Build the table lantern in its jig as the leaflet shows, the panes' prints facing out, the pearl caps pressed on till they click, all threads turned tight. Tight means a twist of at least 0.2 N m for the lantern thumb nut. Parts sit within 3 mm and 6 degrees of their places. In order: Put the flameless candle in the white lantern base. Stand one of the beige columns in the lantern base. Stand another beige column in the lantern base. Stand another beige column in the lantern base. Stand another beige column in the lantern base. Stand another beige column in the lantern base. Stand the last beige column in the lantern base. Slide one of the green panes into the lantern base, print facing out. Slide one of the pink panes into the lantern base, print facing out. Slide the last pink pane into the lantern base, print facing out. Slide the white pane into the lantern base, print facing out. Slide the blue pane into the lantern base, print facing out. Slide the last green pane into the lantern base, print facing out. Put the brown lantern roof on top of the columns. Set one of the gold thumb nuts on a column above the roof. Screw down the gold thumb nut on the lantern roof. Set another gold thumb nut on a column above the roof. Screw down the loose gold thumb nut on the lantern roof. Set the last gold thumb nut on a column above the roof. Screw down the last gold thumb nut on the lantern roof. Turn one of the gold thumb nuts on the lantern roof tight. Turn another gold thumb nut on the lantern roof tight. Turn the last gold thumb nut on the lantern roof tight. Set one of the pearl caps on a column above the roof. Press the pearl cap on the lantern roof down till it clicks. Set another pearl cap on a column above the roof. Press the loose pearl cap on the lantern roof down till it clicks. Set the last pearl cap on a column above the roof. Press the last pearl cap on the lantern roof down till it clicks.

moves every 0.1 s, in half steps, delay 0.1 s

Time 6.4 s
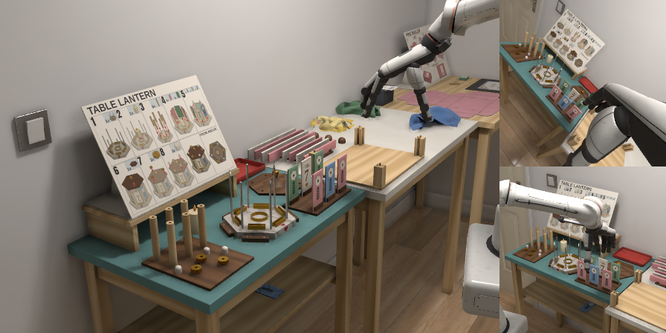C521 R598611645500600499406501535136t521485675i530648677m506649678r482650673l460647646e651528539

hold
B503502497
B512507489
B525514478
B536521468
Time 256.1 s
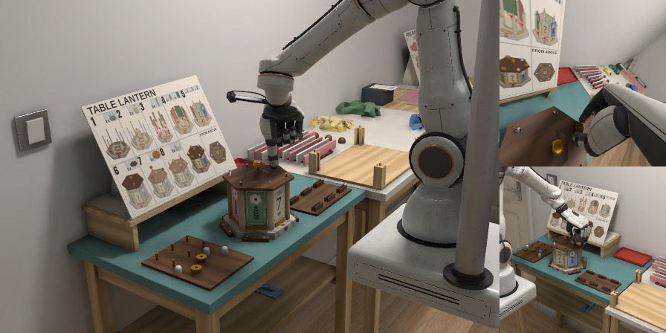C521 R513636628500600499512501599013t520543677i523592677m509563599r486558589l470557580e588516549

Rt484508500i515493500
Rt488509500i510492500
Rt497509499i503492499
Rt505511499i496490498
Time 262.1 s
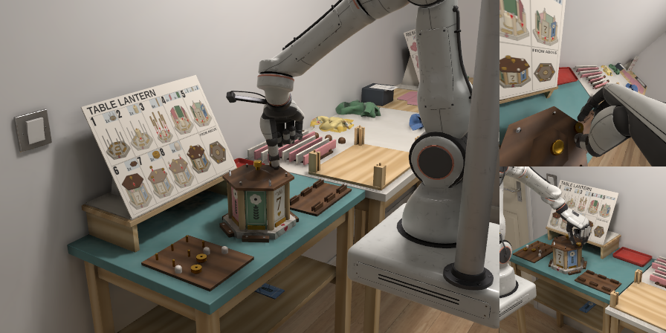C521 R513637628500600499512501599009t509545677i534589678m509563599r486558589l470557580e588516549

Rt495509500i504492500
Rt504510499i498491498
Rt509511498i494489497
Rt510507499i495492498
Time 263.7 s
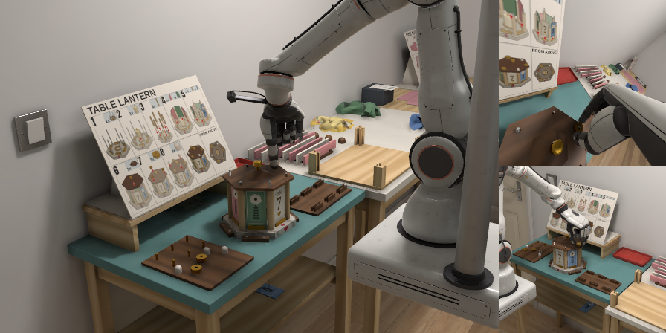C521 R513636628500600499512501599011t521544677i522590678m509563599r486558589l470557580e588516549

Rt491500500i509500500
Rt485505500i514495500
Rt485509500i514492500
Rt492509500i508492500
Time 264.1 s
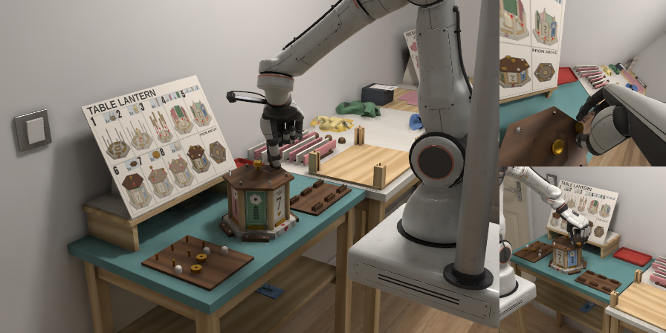C521 R513637628500600499512501599009t509546676i535589677m509563599r486558589l470557580e588516549

Rt500510500i500491499
Rt507511499i495489498
Rt509511498i494489497
Rt510506499i495493498
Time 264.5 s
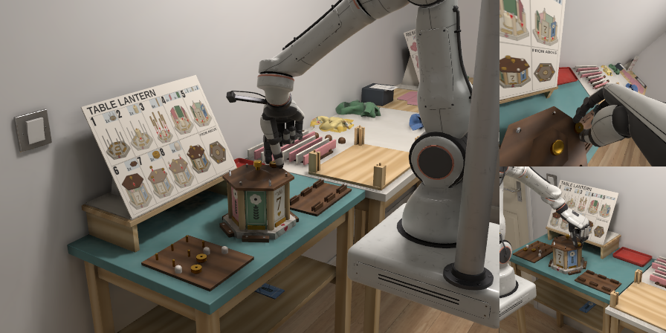C521 R513636628500600499512501599000t505554677i538581678m509563599r486558589l470557580e588516549

Rt510506499
Rt511505499i495494497
Rt512506498i494494497
Rt513506498i493494497
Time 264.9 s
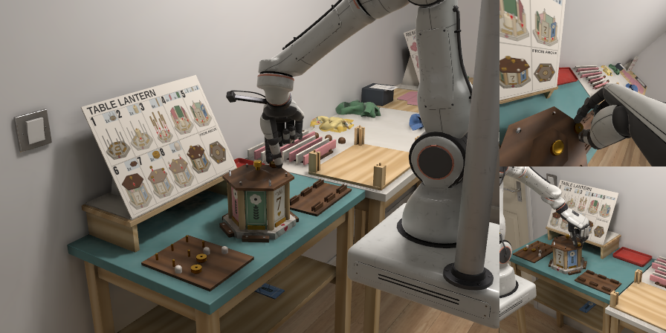C521 R513636628500600499512500599000t508552676i533583678m509563599r486558589l470557580e588516549

Rt513507497i493493496
Rt513509497i494491496
Rt511511497i495490497
Rt508511497
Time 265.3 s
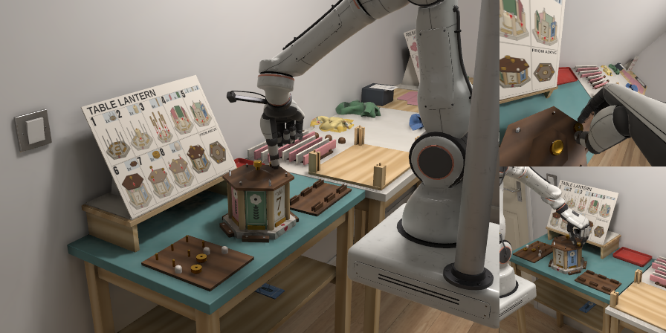C521 R513636628500600499512501599006t518548677i525587678m509563599r486558589l470557580e588516549

Rt502498500i498502500
Rt501495500i500505500
Rt498495500i501505500
Rt493498500i507502500
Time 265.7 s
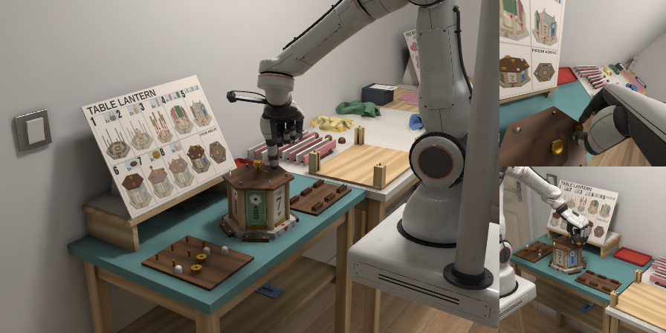C521 R513636628500600499512501599012t521544677i523591678m509563599r486558589l470557580e588516549

Rt486503500i512497500
Rt484508500i515493500
Rt489509499i511492499
Rt497509499i503492499
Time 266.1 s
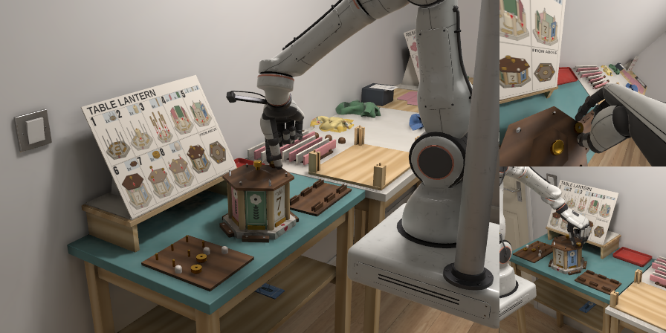C521 R513637628500600499512501599004t504549677i539586678m509563599r486558589l470557580e588516549

Rt505510499i496490498
Rt509511499i494489497
Rt510506500i496493498
Ri496494498
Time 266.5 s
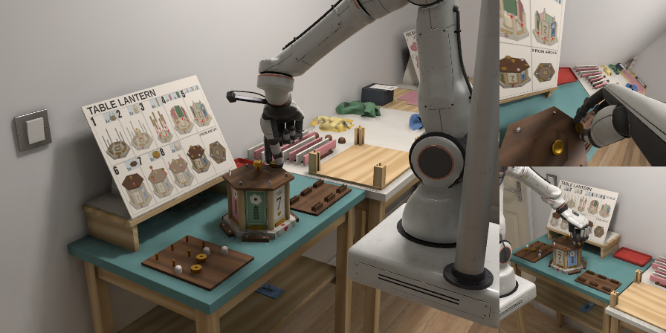C521 R513636628500600499512501599000t506555676i536580677m509563599r486558589l470557580e588516549

Rt510505499i496494498
Rt511505498i495494497
Rt512506498i494494497
Rt512506498i493494497
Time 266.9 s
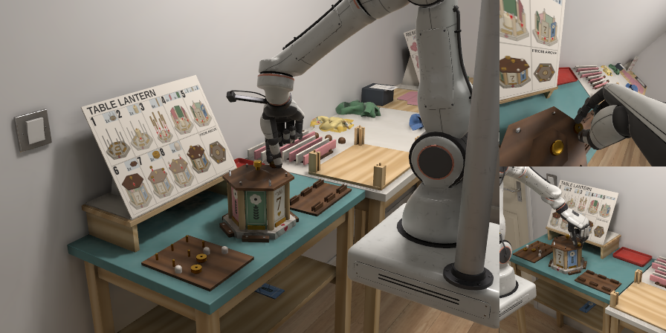C521 R513636628500600499512500599001t510551676i532584678m509563599r486558589l470557580e588516549

Rt512508497i493493497
Rt512509497i495491497
Rt511511497i497491497
Rt505499500i497502500
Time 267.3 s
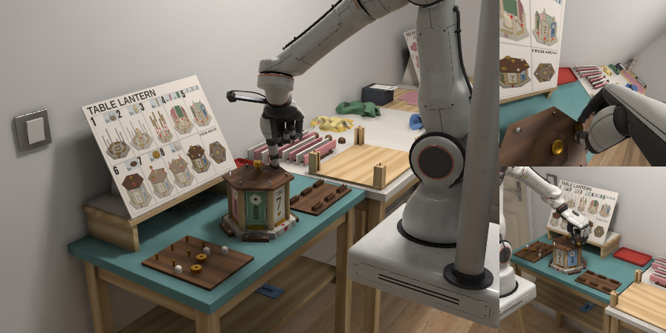C521 R513636628500600499512500599006t518548677i524587678m509563599r486558589l470557580e588516549

Rt502496500i498505500
Rt501495500i499505500
Rt496497500i504503500
Rt489501500i510499500
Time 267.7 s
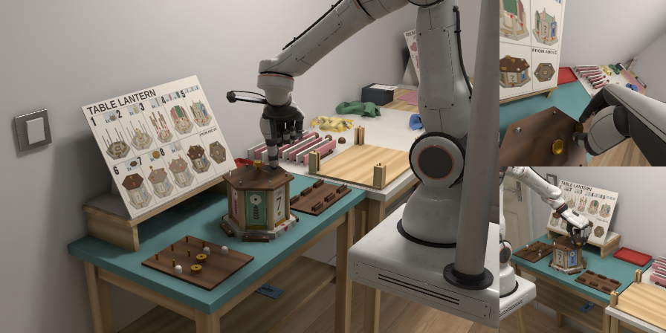C521 R513637628500600499512501599013t520543677i523592678m509563599r486558589l470557580e588516549

Rt484506500i515494500
Rt486509500i514492500
Rt494509499i507492499
Rt503510499i499491498
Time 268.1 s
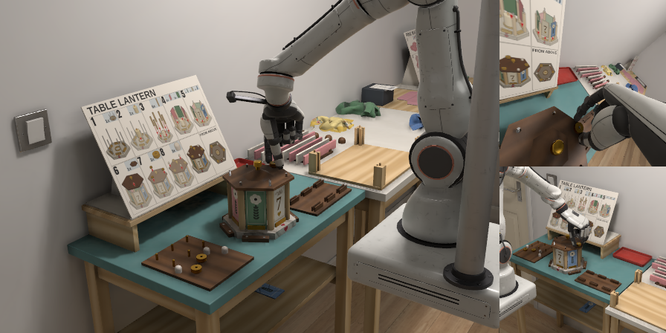C521 R513637628500600499512501599001t503551677i540584678m509563599r486558589l470557580e588516549

Rt508511498i494489497
Rt510507499
Ri495493498
Rt510505499i496494498
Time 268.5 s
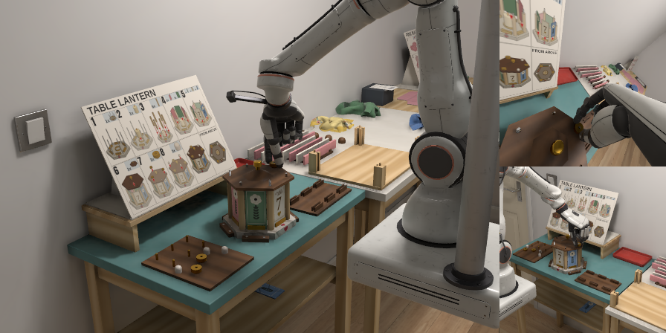C521 R513636628500600499512500599000t506554676i536580677m509563599r486558589l470557580e588516549

Rt511505499i495494498
Rt512505498i494494497
Rt512506498i493494497
Rt513507498i493493497
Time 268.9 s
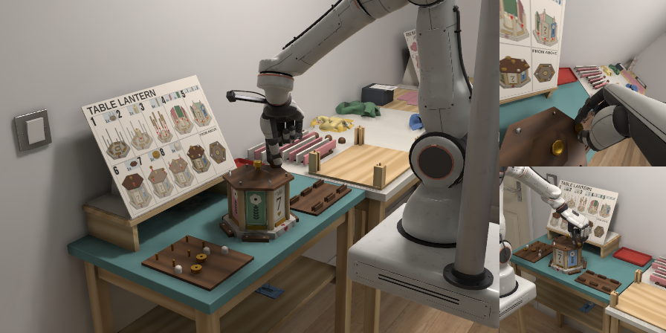C521 R513636628500600500512500599001t510551676i532584678m509563599r486558589l470557580e588516549

Rt512509498i494492497
Rt511510497i495492497
Rt506498500i496502500
Rt504496500i498505500
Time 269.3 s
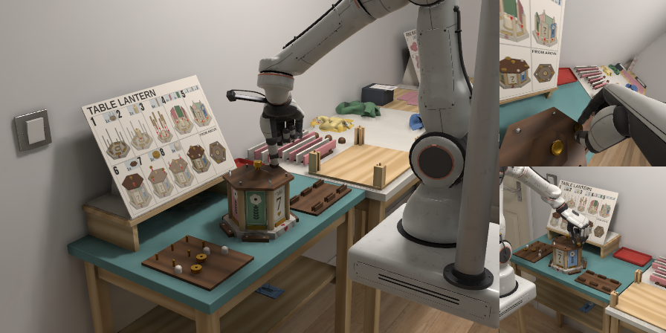C521 R513636628500600500512500599005t519548676i522586677m509563599r486558589l470557580e589516549

Rt502494500i499507500
Rt499496500i502505500
Rt492499500i508501500
Rt486504500i514496500
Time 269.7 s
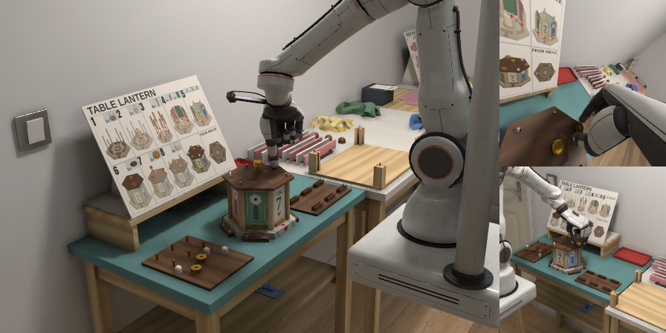C521 R513637628500600499512501599013t520543676i523592678m509563599r486558589l470557580e588516549

Rt484508500i515492500
Rt490509500i509492500
Rt499510499i502492499
Rt507511499i496490498
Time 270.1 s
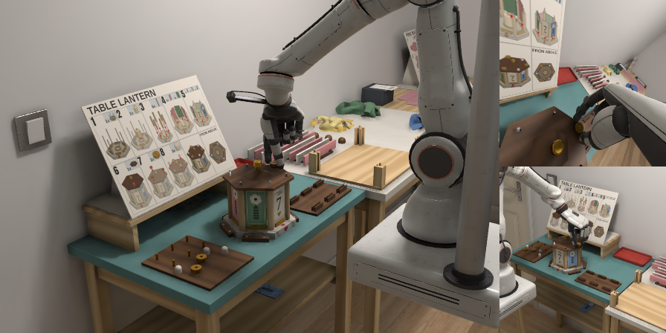C521 R513637628500600499512501599000t504553677i539582677m509563599r486558589l470557580e588516549

Rt509511498i494489497
Rt509506500i495493498
Rt509505499
Rt510505499i495494498
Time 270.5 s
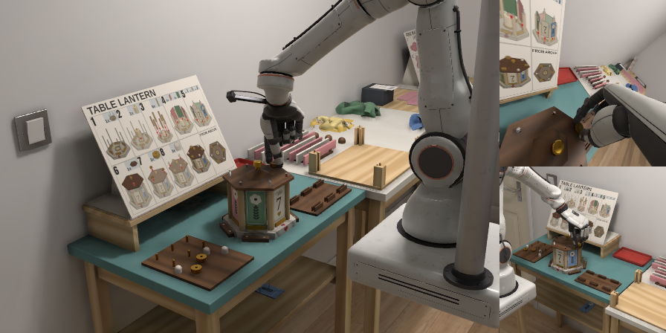C521 R513636628500600499512500599000t506554676i536581678m509563599r486558589l470557580e588516549

Rt511505498i494495497
Rt513505498i494495497
Rt514506498i494494497
Rt513507498i494493497
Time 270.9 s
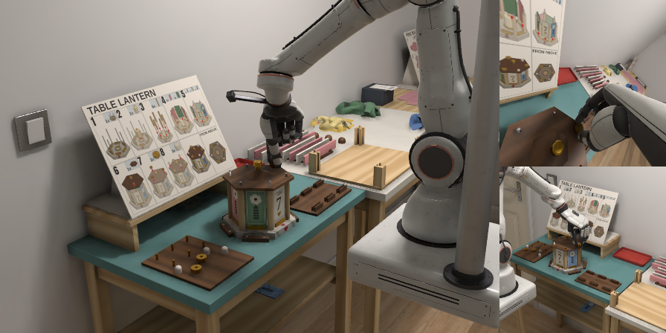C521 R513636628500600500512500599002t512551676i529584678m509563599r486558589l470557580e588516549

Rt512508497i494492497
Rt511509497
Rt506507498i499494498
R502506498t503498500i499502500
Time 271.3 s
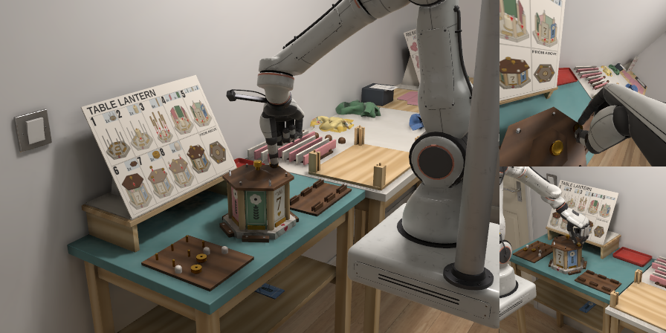C521 R513636629500600500512500599000t520552675i523583677m509563599r486558589l470557580e589516549

Rt502491501i499509501
Rt502491501
hold
hold
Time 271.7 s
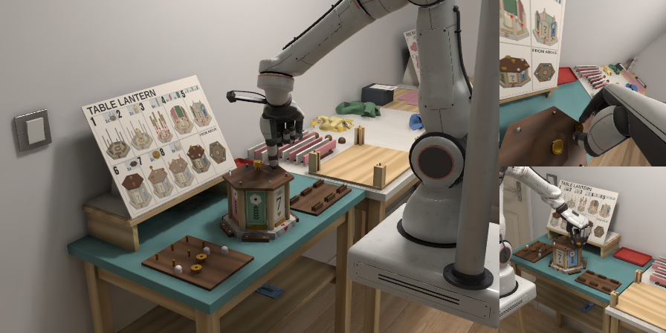C521 R513637628500600499512501599012t521544676i522591677m509563599r486558589l470557580e588516549

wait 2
Rm500500502r500500501
Rt500498501i499500501m500500503r500500503l500500502
Rr500499504
Rt500494500i499504500m499500503r499500503l500499502
R502498500500502500500r500499502l500499502
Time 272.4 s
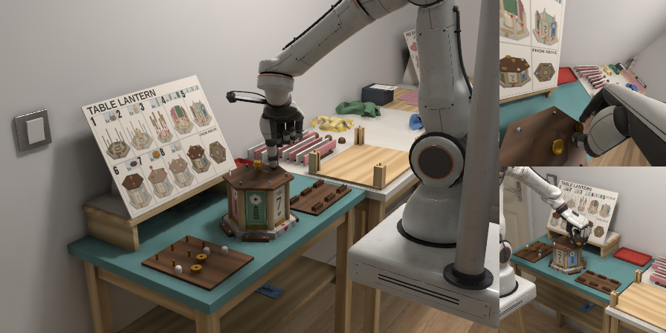C521 R513637628500600499512501599015t521541677i521593679m509563602r486557592l470557581e588516549

R502490500m500500502r500500501
R500464498500502500500t500499500i500501500m500499502l500499502
R496434494500504500500
R488416477500508500500l501499501
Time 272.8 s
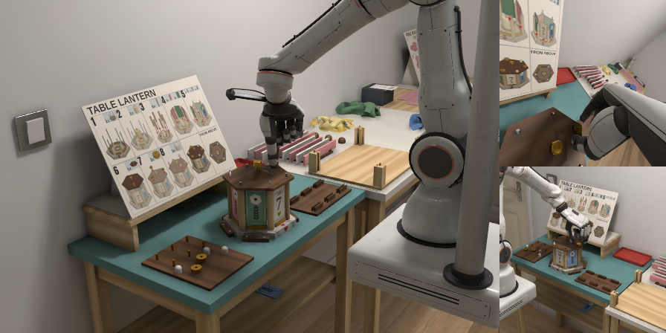C521 R513631628500600500514500599021t521537676i522596678m509562605r486557594l469556584e591516547

R473424456500516500500
R455458431500524500500
R441494416498530498500
R438516410498532498500
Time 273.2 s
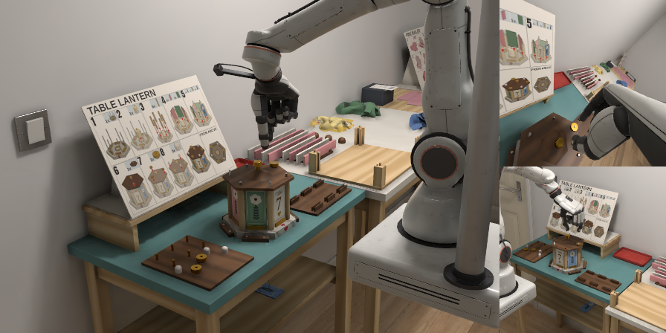C521 R505619617499600501528499596021t521537676i522596678m509562606r486557594l470555584e588516547

R438526410498532498500
R438530410496534500500
R438530410496534500500
R440528410496532500500
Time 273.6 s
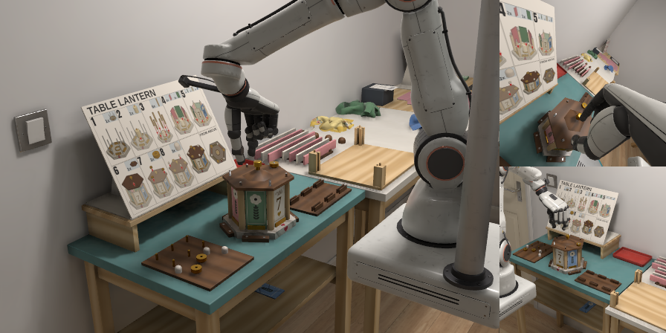C521 R492624597500600501552499586021t521537676i522596678m509562606r486557594l470555584e570520547

R442530412496532500500
R442534414496532500500
R445542418498530502500
R451552425498528502500
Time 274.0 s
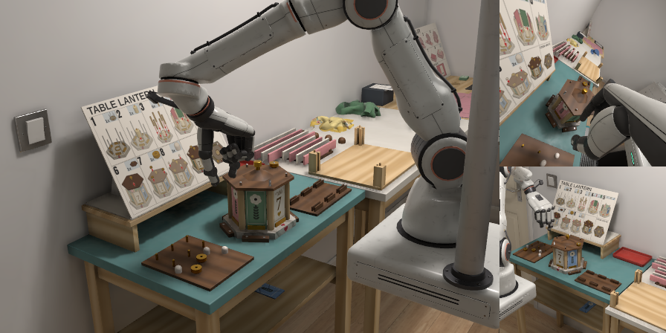C521 R478630578501600501571498570021t521537676i522596678m509562606r486557594l470555584e551529544

R458564435496524502500
R465578448496518502500
R474584462498514502500
R484588475498508502500
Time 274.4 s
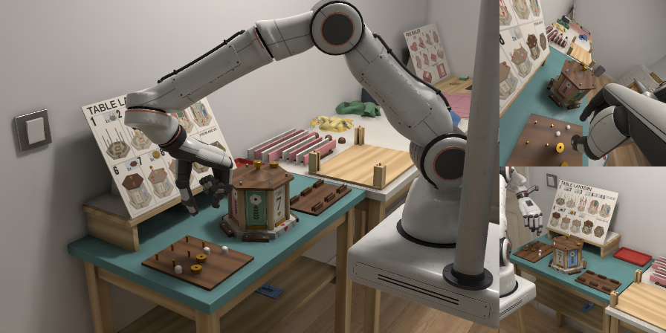C521 R469646565501600501582498557021t521537676i522596678m509562606r486557594l470555584e537541541

R493586485498504502500
R498572494
R500550500498500504500
R502524500
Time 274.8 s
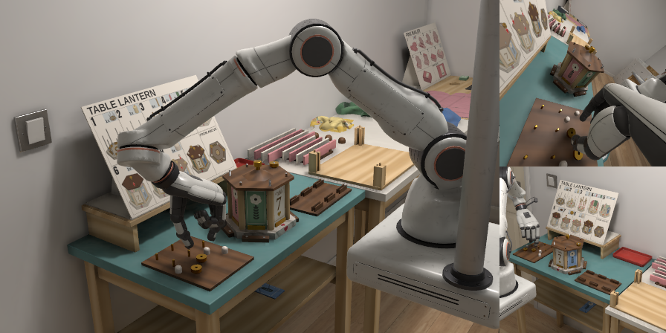C521 R467661562502600501584498554021t521537676i522596678m509562606r486557594l470555584e531547541

hold
R504498500
hold
hold
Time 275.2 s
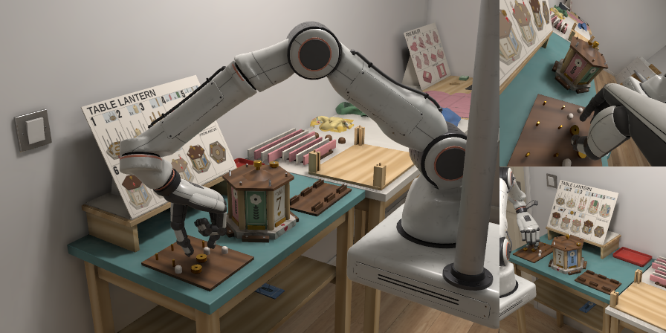C521 R467665562500600501584499554021t521537676i522596678m509562606r486557594l470555584e531548541

hold
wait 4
R502502500
R502508500
R502510500
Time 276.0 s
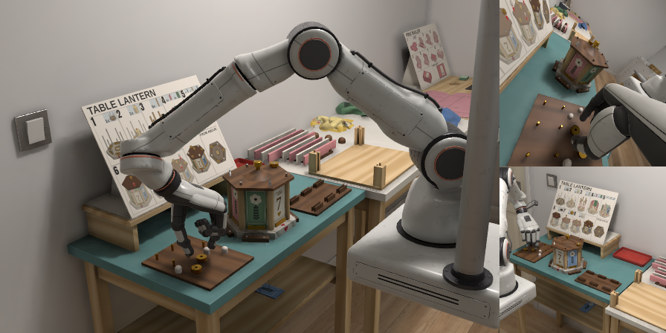C521 R467666562500600500584499554021t521537676i522596678m509562606r486557594l470555584e530548541

R502510500
R502508500
R504508500
R504510500
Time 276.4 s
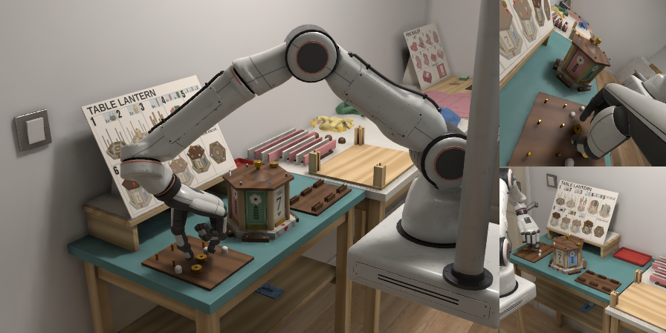C521 R467668562500600501584499554021t521537676i522596678m509562606r486557594l470555584e530549541

R502510500
R502508500
R502506500
R504506500
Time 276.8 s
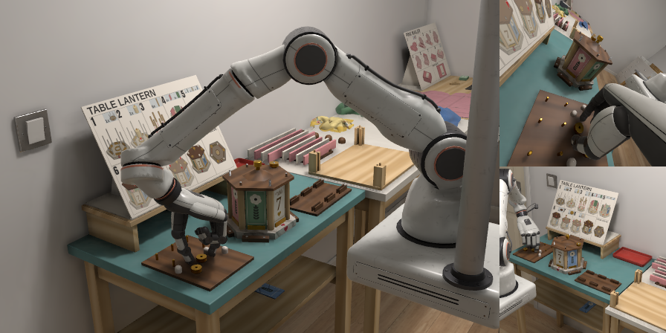C521 R467670562500600501584499555021t521537676i522596678m509562606r486557594l470555584e529550541

R502504500
R502498500
hold
hold
Ri499501500
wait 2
R504496500500502500500i499500500
Rt500504500i500496500
